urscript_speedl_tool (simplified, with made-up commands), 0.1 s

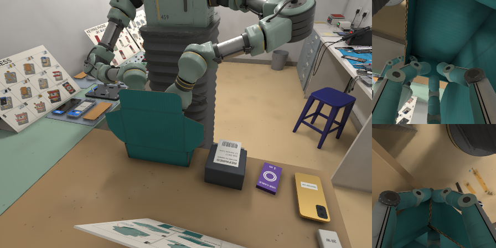R -199 527 668, -1 100 -4, 100 1 5, 5, tips 0 -13 143, 4 1 142, -13 7 144. L -85 421 575, -42 90 6, 50 29 -81, 13, tips 0 14 147, 12 -7 147, -14 -8 147. Base. Camera 555, -3 61 79, 100 4 0

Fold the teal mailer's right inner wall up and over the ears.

right: speedl(in_tool([0.000, 0.000, 0.000, 0.00, 0.00, 0.00]), a=5)
right: rq_move(255)
right: set_thumb([0.000, 0.000, 0.000])
right: set_index([0.000, 0.000, 0.000])
right: set_middle([-0.003, 0.010, 0.004])
left: speedl(in_tool([-0.025, -0.017, -0.007, 0.66, -0.34, -1.36]), a=5)
left: rq_move(250)
left: set_thumb([0.000, -0.016, 0.000])
left: set_index([-0.015, 0.007, 0.002])
left: set_middle([0.015, 0.008, 0.001])
set_base([0.000, 0.000, 0.00])
